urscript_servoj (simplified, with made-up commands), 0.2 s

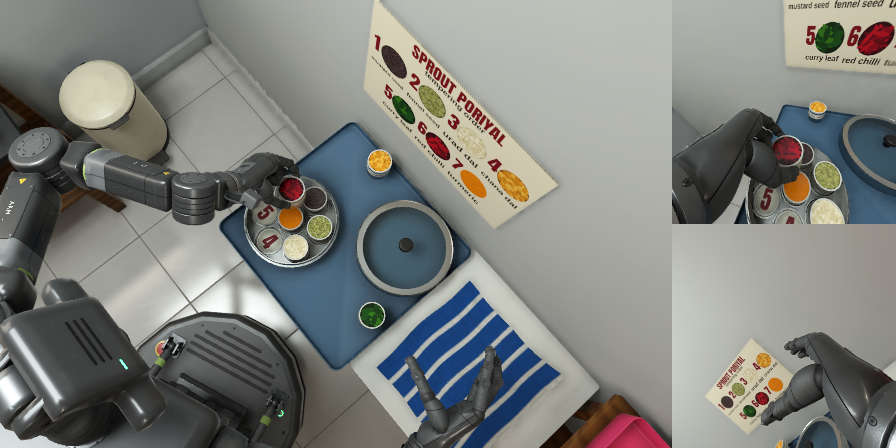R joints -29 22 54 143 95 -10 45, 375 -399 299, 82 56 13, 53 -82 23, 96, tips 15 -12 123, 21 106 124, 4 106 125, -13 107 122, -28 104 102. L joints 83 30 -73 119 33 -77 105, 540 -19 137, 9 -53 -84, -99 -17 0, 30, tips 15 -17 124, 15 -78 125, 7 -45 63, -10 -42 56, -22 -42 51. Torso joints 104. Camera 322 -226 1064, 21 10 -97, 46 -89 1
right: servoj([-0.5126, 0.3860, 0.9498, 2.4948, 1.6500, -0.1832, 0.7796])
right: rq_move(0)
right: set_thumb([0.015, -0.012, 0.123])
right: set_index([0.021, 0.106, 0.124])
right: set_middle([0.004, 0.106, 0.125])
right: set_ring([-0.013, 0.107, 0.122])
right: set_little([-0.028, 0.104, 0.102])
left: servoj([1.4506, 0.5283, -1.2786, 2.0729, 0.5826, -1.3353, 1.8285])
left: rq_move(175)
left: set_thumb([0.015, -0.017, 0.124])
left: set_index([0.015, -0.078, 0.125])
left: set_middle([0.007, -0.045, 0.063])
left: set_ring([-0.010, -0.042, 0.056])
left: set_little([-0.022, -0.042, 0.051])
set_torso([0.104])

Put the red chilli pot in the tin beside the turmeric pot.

left: servoj([1.4278, 0.5984, -1.2747, 2.0509, 0.5919, -1.2527, 1.7815])
left: rq_move(215)
left: set_thumb([0.016, -0.038, 0.120])
left: set_index([0.017, -0.057, 0.122])
left: set_middle([0.007, -0.044, 0.063])
left: set_ring([-0.011, -0.042, 0.057])
left: set_little([-0.022, -0.041, 0.051])
